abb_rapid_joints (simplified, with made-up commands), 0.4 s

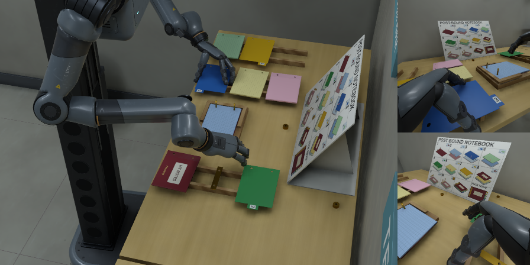R joints -28 20 -12 121 37 -51 9, 382 -185 64, -9 47 -88, 99 9 -5, 96, tips 17 -12 122, 29 104 124, 6 106 125, -18 106 121. L joints -33 57 -37 114 35 3 30, 291 201 22, 5 -58 -82, -98 12 -14, 96, tips 18 13 122, 28 -97 126, 6 -108 124, -18 -104 120. Torso joints 850. Base. Camera 552 -1443 1288, -14 73 -67, 98 17 -2
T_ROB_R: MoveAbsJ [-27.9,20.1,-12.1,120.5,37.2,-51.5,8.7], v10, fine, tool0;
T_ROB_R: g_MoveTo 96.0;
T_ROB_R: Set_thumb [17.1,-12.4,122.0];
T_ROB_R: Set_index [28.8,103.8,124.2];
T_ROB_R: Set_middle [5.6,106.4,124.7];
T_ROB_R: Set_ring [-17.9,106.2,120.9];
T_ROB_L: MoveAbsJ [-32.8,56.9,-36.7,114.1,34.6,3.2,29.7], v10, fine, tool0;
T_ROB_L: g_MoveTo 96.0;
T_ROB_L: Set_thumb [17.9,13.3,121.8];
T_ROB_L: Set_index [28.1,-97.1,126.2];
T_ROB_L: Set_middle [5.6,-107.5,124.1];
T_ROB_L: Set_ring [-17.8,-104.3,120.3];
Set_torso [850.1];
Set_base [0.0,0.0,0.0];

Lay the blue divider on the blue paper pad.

T_ROB_R: Set_thumb [17.1,-12.5,122.3];
T_ROB_R: Set_index [29.0,105.7,124.5];
T_ROB_R: Set_middle [5.6,106.6,124.6];
T_ROB_R: Set_ring [-18.4,105.9,120.9];
T_ROB_L: MoveAbsJ [-33.7,57.2,-35.8,115.3,34.5,2.5,29.9], v20, fine, tool0;
T_ROB_L: g_MoveTo 82.9;
T_ROB_L: Set_thumb [15.9,7.9,123.9];
T_ROB_L: Set_index [29.1,-99.2,125.4];
T_ROB_L: Set_middle [5.6,-103.7,125.4];
T_ROB_L: Set_ring [-17.8,-103.2,120.5];
Set_base [0.1,0.0,0.0];
